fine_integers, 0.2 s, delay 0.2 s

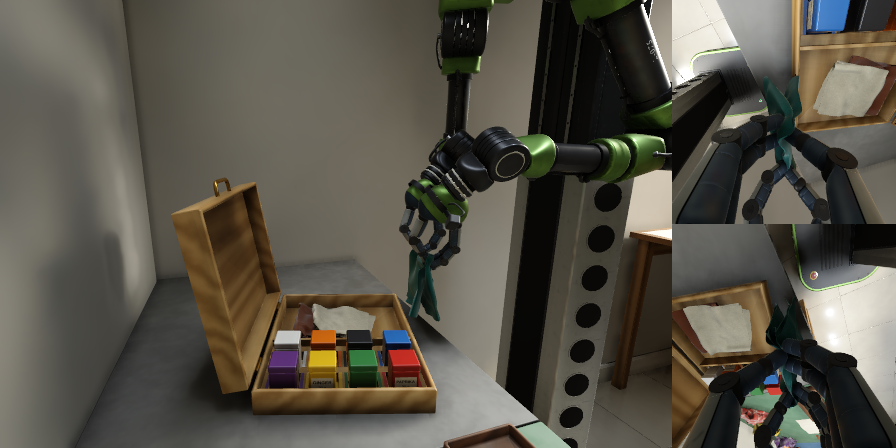R 278 90 174, 13 23 -96, -98 16 -10, 0, tips 0 -5 143, 12 7 145, -12 7 145. L 284 169 175, 9 -22 -97, 97 -20 14, 0, tips 0 6 144, 12 -8 146, -12 -8 146. Base. Camera 529 827 399, -8 -97 -22, -100 9 0
27801,9035,17410,-18866,21863,1294,0,0,-523,14283,1152,672,14519,-1151,659,14490,28424,16877,17520,22698,18191,-934,0,0,590,14433,1152,-797,14644,-1152,-822,14581,0,0,0

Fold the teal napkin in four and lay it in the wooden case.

26188,9192,14626,-19051,21798,1921,0,0,-345,14213,1151,377,14423,-1152,487,14409,26811,17035,14706,23070,18433,-1176,0,0,165,14272,1152,-264,14409,-1152,-470,14471,8,1,1
